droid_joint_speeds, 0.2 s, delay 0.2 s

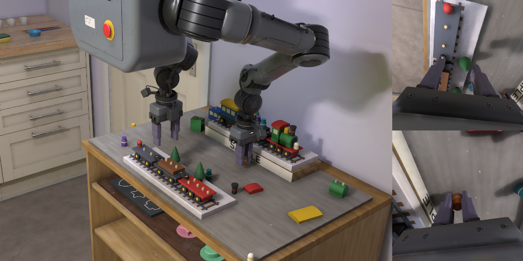R joints 74 12 -121 88 -55 -15 76, 388 -59 47, 0 0 -100, -100 0 0, 20. L joints 76 10 -125 130 -69 -34 118, 177 80 128, 0 0 -100, 100 1 0, 58. Torso joints 761. Base. Camera -706 -1137 871, 58 70 -43, 78 -62 4

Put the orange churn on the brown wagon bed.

[-0.01, -0.18, 0.00, 0.60, -0.26, -0.31, 0.75, 0.86, 0.32, 0.55, -0.04, -0.33, 0.33, 0.42, -0.92, 0.39, 0.003, 0.000, 0.000, 0.00]
